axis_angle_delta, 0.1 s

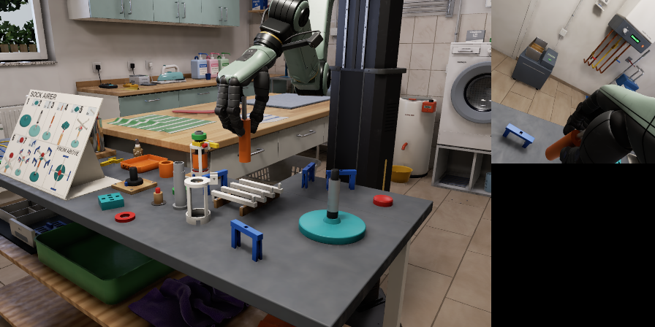R 523 315 245, 2 -1 -100, 99 11 2, 16, tips 20 38 148, 31 73 150, 8 72 149, -14 52 67. Base. Camera 906 1022 402, -46 -84 -28, -88 48 0

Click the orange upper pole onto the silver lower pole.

position: -4.7 2.1 0.7; rotation: 0.01 0.11 0.99 4.5; gripper: 0.1; thumb: 0.2 1.3 -0.4; index: -0.1 -0.8 -0.2; middle: 0.0 -0.6 -0.2; ring: 0.0 0.0 0.0
base: 0.0 0.0 0.0
